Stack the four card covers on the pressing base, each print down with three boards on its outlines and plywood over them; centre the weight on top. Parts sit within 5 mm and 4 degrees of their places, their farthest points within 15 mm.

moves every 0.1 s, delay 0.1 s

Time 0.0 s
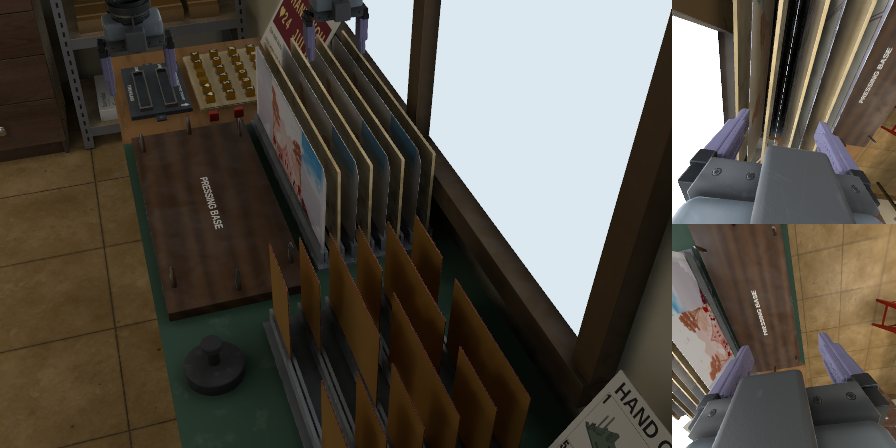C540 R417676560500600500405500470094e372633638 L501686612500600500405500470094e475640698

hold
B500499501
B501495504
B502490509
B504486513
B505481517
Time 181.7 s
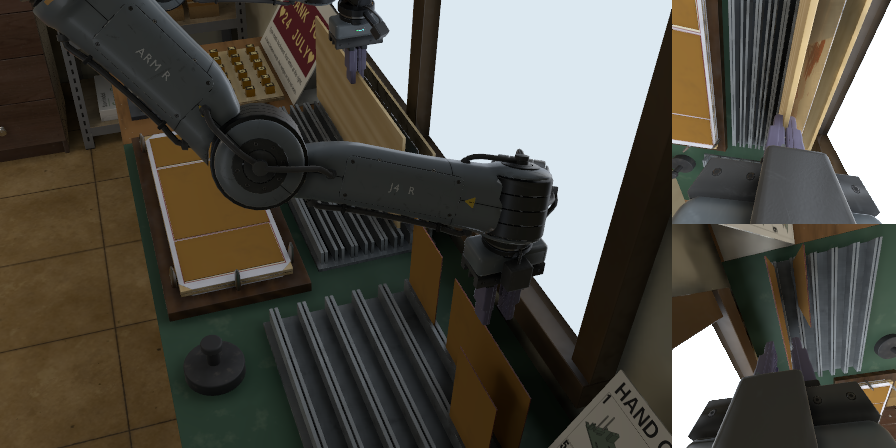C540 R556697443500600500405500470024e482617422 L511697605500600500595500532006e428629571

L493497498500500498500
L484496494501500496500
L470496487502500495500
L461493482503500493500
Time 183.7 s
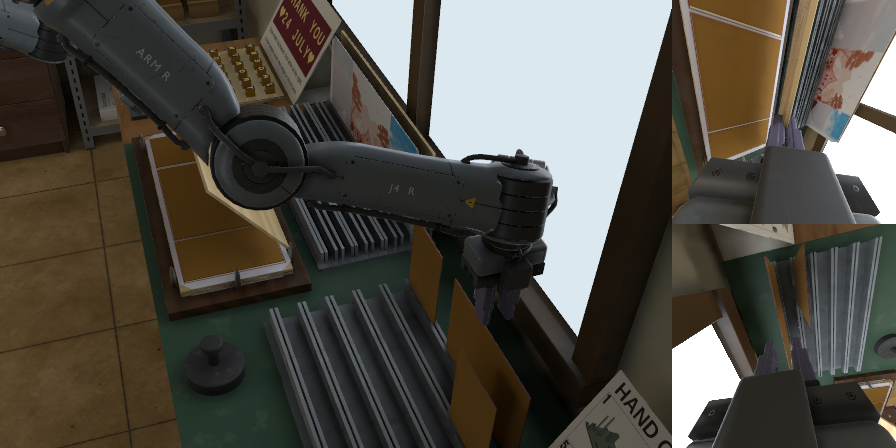C540 R556697443500600500405500470024e482617423 L433698571561577520573436523006e331610524

L501499501500500499500
hold
L500499500
hold
hold
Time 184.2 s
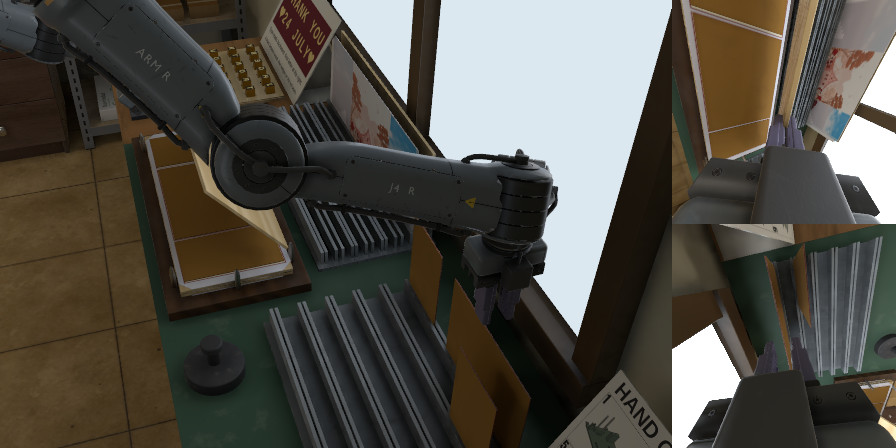C540 R556697443500600500405500470024e482617422 L433699571561577519573436524006e331609524

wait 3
L499506499501500497500
L498514498502500495500
L496522498502500494500
L496525499501500494500
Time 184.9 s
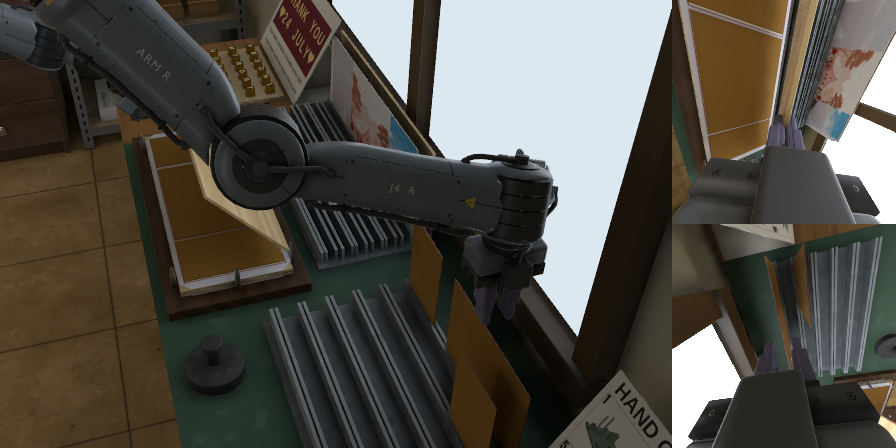C540 R556697443500600500405500470024e482617422 L432702571564574521571433523006e331610524

L499521500501500496500
L502514501500500499528
L503506501500500500500
hold
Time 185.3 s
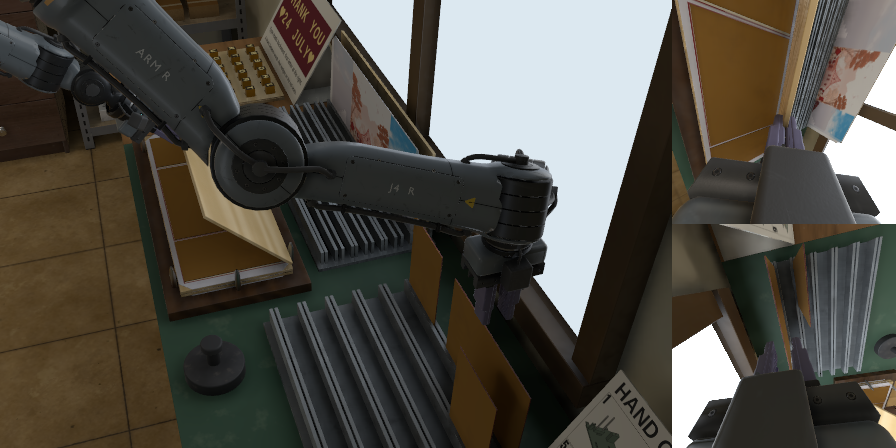C540 R556697443500600500405500470024e482617422 L432711570567571521567429522006e334614527

hold
hold
hold
L499501499
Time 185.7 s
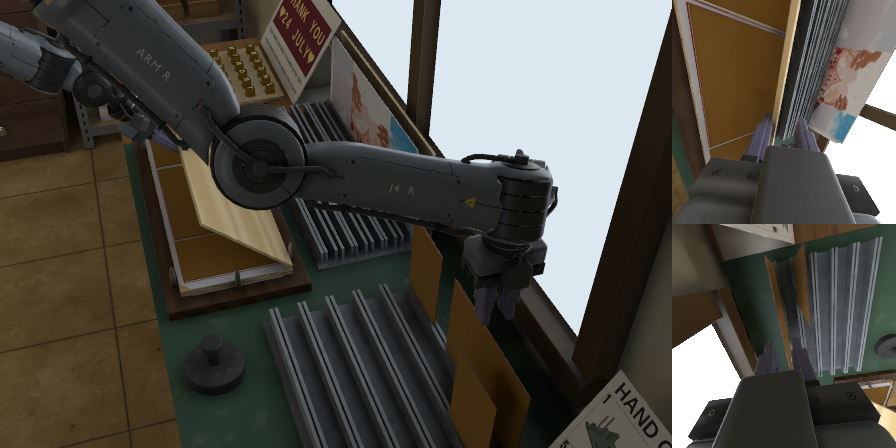C540 R556697443500600500405500470024e482617422 L432712571567571521567429521034e334614527

L495506498
L490513497
L484520496
L482525494
